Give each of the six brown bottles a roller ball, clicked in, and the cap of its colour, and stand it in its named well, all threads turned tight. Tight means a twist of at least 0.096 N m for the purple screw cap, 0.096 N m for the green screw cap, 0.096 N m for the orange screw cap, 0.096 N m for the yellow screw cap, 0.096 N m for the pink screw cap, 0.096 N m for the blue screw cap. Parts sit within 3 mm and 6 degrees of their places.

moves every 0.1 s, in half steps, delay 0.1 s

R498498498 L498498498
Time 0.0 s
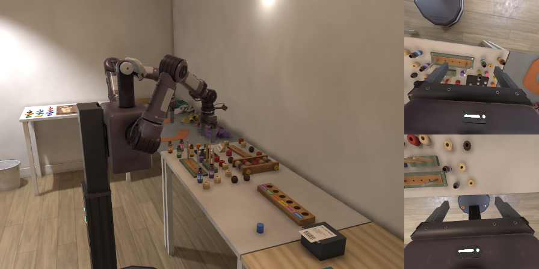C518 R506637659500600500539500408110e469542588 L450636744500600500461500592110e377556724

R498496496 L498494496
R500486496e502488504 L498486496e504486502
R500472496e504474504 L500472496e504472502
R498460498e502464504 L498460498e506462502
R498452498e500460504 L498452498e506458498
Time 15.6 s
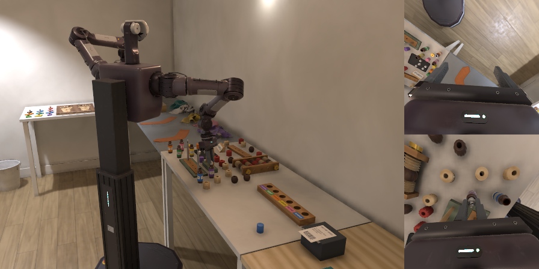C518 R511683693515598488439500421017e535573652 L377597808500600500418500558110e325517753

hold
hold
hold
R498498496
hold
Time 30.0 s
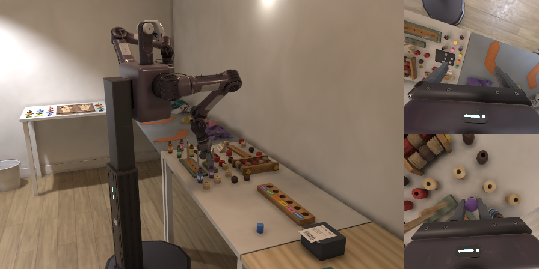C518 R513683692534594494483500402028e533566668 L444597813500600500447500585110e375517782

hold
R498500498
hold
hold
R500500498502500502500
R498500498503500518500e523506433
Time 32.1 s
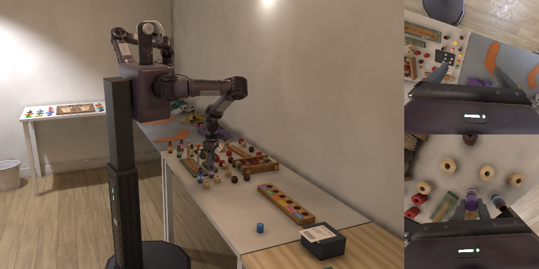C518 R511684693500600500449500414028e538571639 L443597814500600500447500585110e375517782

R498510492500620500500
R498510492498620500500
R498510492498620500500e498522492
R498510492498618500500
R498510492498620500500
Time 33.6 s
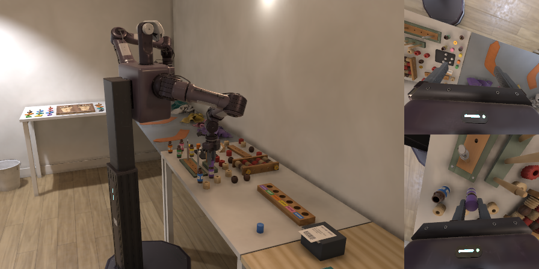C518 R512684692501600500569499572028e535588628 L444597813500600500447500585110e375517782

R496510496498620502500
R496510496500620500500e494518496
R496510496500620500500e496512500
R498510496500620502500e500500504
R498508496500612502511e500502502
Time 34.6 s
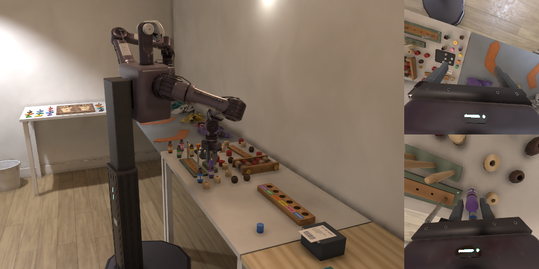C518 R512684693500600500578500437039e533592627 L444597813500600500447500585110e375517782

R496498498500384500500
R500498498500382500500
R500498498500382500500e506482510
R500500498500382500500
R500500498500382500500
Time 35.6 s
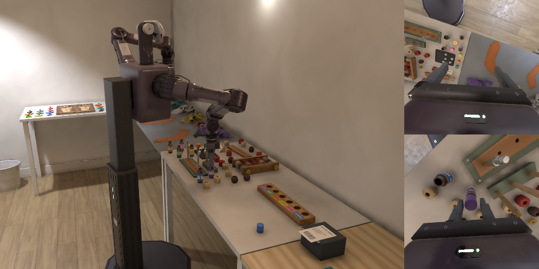C518 R512683693500600500503500600039e536583631 L444597813500600500447500585110e375517782

R498498498502392500500
R498498498500434500500
R498500498500476500500
R500500498
hold
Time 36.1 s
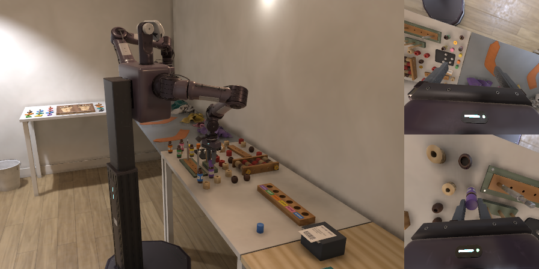C518 R511683693500600500434500575028e537579633 L444597813500600500447500585110e375517782

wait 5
R498502498
hold
hold
R498506496
R498510494500508500500
R498510492498550500500
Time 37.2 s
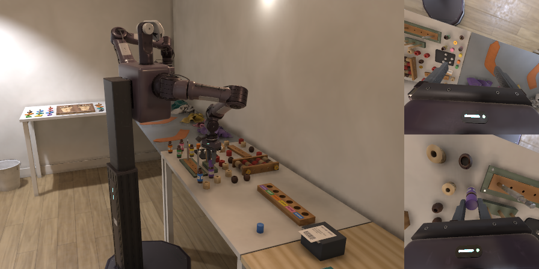C518 R511683693500600500435500576028e537579633 L444597813500600500447500585110e375517782

R498512494498594500500e498518498
R498512494498614500500e496522500
R498512494498618500500e496524496
R498512492498620500500e494526494
R498512492498620500500e494526494
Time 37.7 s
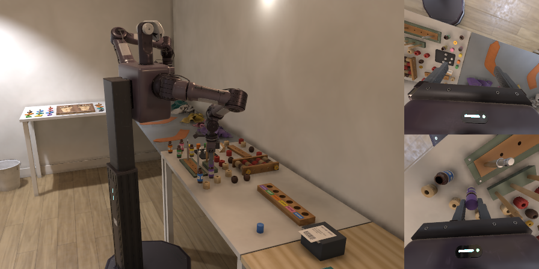C518 R512683693500600500520500598028e536583631 L444597813500600500447500585110e375517782

R496512494498620500500e496522496
R496512494498618500500e496522496
R496512494498618502500e494522496
R498512494500620502500e492522496
R496512494500620502500e492522496
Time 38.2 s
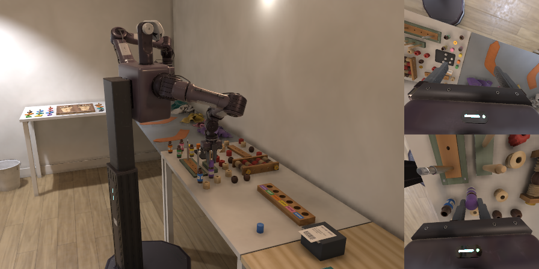C518 R512684692501600500597499525028e535587628 L444597813500600500447500585110e375517782

R496512496500620502500e494520494
R498512496500620502500
R498510496500610502512
R498506498500570502500
R498502500500518500500
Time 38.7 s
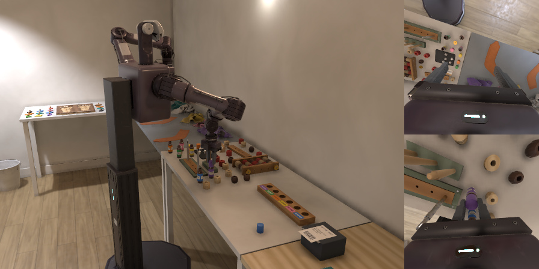C518 R511684692500600500570499429027e533592626 L443597813500600500447500585110e375517782

R498502500502456500500
R500500500502406502500e506482504
R500498498500386500500
R498498498500382500500
R496498496500382500500
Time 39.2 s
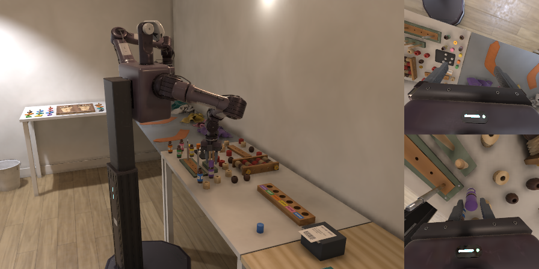C518 R512684693500600500599500486040e534590627 L444597813500600500447500585110e375517782

R500498498500382500500
R500500498500382500500e507478512
R500500498500382500500
R500498500500382500500
R500500498500382500500
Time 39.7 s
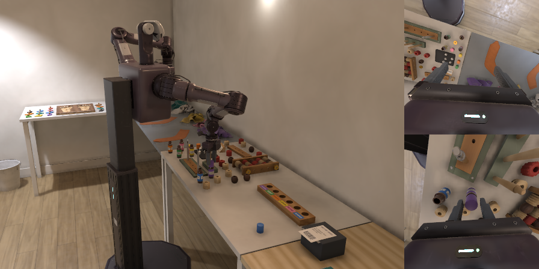C518 R512684693500600500556500583040e535585629 L444597813500600500447500585110e375517782

R500500498500382500500
R498500498500382500500e505480514
R498498498500384500500
R498498498500382500500
R498500498500382500500e506478510
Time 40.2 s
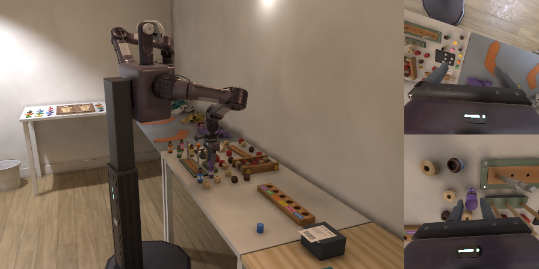C518 R511684693500600499449501586040e537581632 L444597813500600500447500585110e375517782

R498500500502382500500
R498498498500382500500
R498500498500382500500e503478516
R500500500500382500500
R500498498500384500460
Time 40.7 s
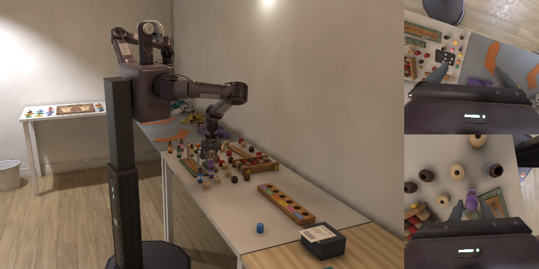C518 R511684693501600500400501491040e538575636 L444597813500600500447500585110e375517782

R498498498500384500500e500490508
R498500496500390500500
R500500496500432500500
R500498498500476500500
hold
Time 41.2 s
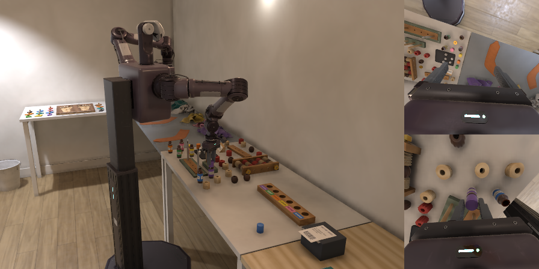C518 R511684693500600500441500419029e538571638 L444597813500600500447500585110e375517782

hold
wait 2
R498504496
R498508494498510500500
R498508494498550500500
R500510494500594502500
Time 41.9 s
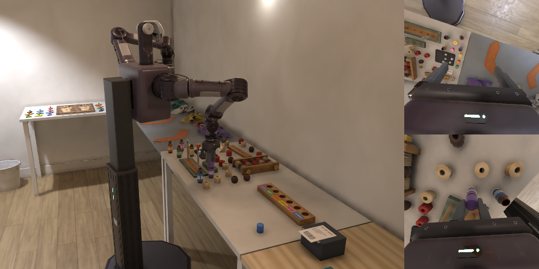C518 R511684693501600500436500424028e538572639 L443597813500600500447500585110e375517782

R500510494500614502500
R500510494500620500500
R498510494498620500500
R500510494500620500500
R500510494500620500500e497522488
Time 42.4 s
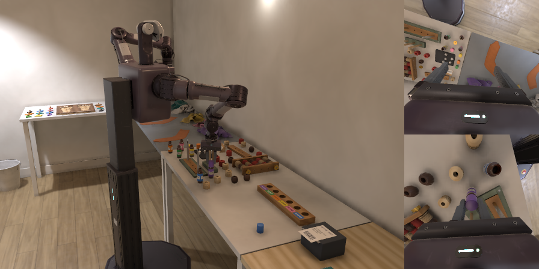C518 R511684693500600500402500520028e537578634 L443597813500600500447500585110e375517782

R500512494500620500500
R498512492500620500500
R498514492500620500500
R498516492498620500500
R498516492498620500500e494524498
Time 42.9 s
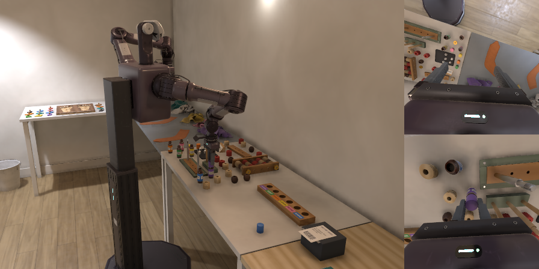C518 R511684693500600500475500597028e536584630 L443597813500600500447500585110e375517782

R498518490500620500500e494518494
R498518490498620500500
R498518490498620500500
R498520490498618500500
R498520490498618500500
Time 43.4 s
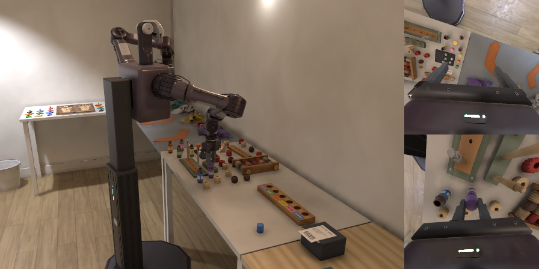C518 R511684692500600500577500564028e534589628 L443597813500600500447500585110e375517782

R499520488498620500500e492522498
R499522488496620500500e494520500
R499522488496620500500e492524498
R499522488498620500500e496512502
R498522490498612500500e500504504
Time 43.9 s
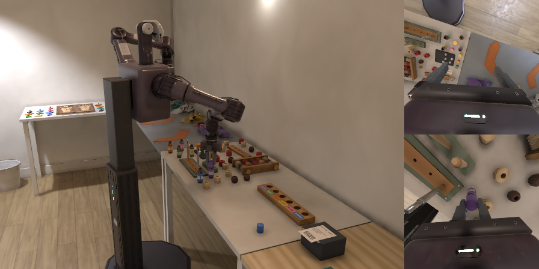C518 R511685692500600499591500460028e533593626 L443597813500600500447500585110e375517782

R498520492498572500500e498508506
Re498508502
hold
hold
R498504492
R498484492e506482502
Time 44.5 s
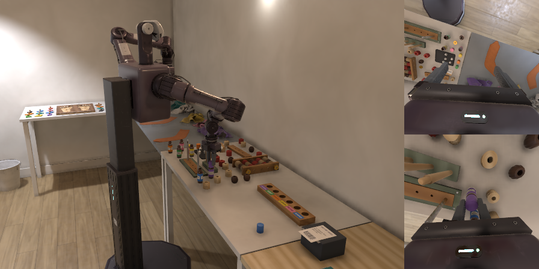C518 R511685692500600499567499426028e533593626 L443597813500600500447500585110e375517782

R498450494500500500500e516448507
R502420496502496498500e520418505
R525414481502494496500e511408480
R551422466502492496500e498416448
R578452451504492498500e479452421
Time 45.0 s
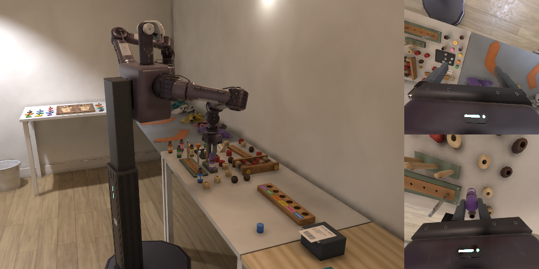C518 R514671690501600500569499427028e536577625 L444597813500600500447500585110e375517782

R597482440504492498500e472480413
R603494436504492496500
R603494438502490496500
R601492440502490496500
R599492440504492496500
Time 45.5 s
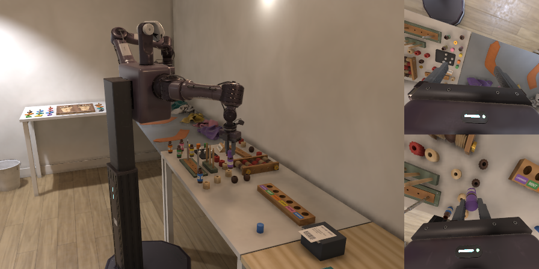C518 R539664674503600504574500433028e527570603 L444597813500600500447500585110e375517782

R599492440504492496500
R601494438504490496500e485494483
R601500440504490496500e496498494
R596508444504492496500
R580528449502492496500
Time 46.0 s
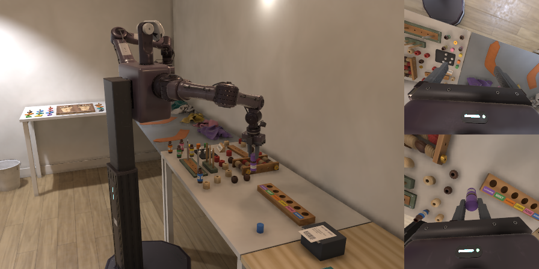C518 R567662657505600508580501440028e522570595 L444597813500600500447500585110e375517782

R564542463504490496500
R541542476504492496500
R525530483502494496500
R510516492
hold
